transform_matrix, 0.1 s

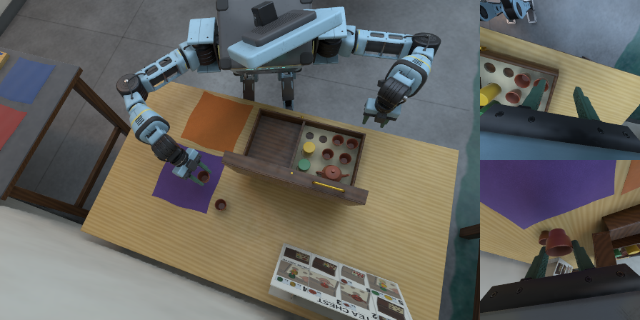R 589 -252 117, 30 52 -80, -87 49 -1, 46. L 394 404 146, 1 0 -100, 26 97 0, 55. Base. Camera 940 21 1222, -35 -11 -93, -1 99 -11
right matrix: -0.391 -0.870 0.299 0.589 -0.700 0.492 0.517 -0.252 -0.597 -0.006 -0.802 0.117; gripper: 0.046
left matrix: -0.965 0.261 0.010 0.394 0.261 0.965 -0.003 0.404 -0.011 0.000 -1.000 0.146; gripper: 0.055
base: 0.000 0.000 0.000

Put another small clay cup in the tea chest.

right matrix: -0.427 -0.844 0.325 0.547 -0.679 0.537 0.501 -0.248 -0.597 -0.007 -0.802 0.118; gripper: 0.043
left matrix: -0.965 0.261 0.010 0.393 0.261 0.965 -0.002 0.404 -0.010 0.001 -1.000 0.145
